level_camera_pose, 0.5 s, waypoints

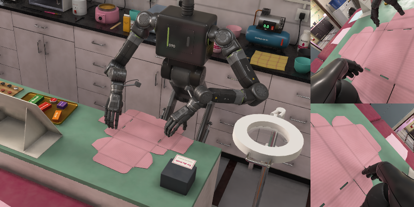R -129 1163 1631, 2 100 7, -16 8 -98, 95, tips 15 -8 124, 21 102 126, 4 101 125, -12 102 122, -28 101 104. L 156 1151 1551, -8 100 1, 89 7 46, 86, tips 15 4 124, 21 -97 126, 4 -97 125, -12 -98 122, -28 -98 106. Camera 2005, 3 54 84, 100 -5 0
R468791658502600507484508402095t500500500i500500500m500500500r500500500l500500500 L539788638492600501589507546086t500500500i500500500m500500500r500500500l500500500

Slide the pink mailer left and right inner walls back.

R461791666503600509462510408096t500497500i500503499m500503500r500504499l500503498 L542789628501600506566495575096t501507499i500493499m500493500r500493500l500495497
